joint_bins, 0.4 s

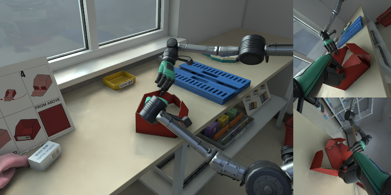R joints 85 8 -36 17 90 -90 -127, 673 -98 874, 32 36 -87, -51 85 16, 0, tips 14 39 124, 17 50 125, 6 44 65, -10 41 57, -21 41 52. L joints 54 21 -23 74 79 -76 -72, 625 91 873, 27 -28 -92, -4 95 -30, 0, tips 16 -42 122, 17 -54 123, 7 -45 63, -10 -43 56, -22 -41 51. Torso joints 203. Base. Camera 385 792 1410, 32 -80 -51, -93 -37 0

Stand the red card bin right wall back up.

87 160 126 232 133 155 198 0 130 132 124 129 124 125 128 129 127 127 129 128 128 129 127 136 127 129 125 128 126 131 0 129 125 126 129 131 125 128 128 128 128 128 128 128 128 128 127 128 128 128
